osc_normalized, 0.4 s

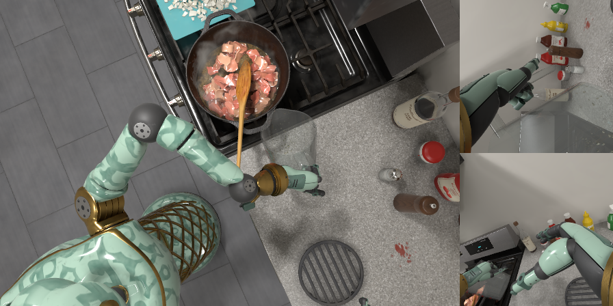R 428 -184 392, 20 92 -34, 97 -24 -8, 81, tips 13 -10 103, 18 89 104, 3 90 105. L 519 73 265, 53 32 -78, -73 64 -23, 0, tips 55 -80 66, 19 -36 51, 4 -38 47. Camera 352 97 1135, 2 8 -100, 91 -41 -2

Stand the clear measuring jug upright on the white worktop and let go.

[0.000, 0.000, 0.000, 0.000, 0.000, 0.000, -1.00, 0.000, 0.000, 0.000, 0.000, 0.000, 0.000, 0.000, 0.000, 0.000, -0.079, -0.421, -0.412, 0.506, -0.091, -0.314, 1.00, 0.000, 0.000, 0.000, 0.000, 0.000, 0.000, 0.000, 0.000, 0.000]
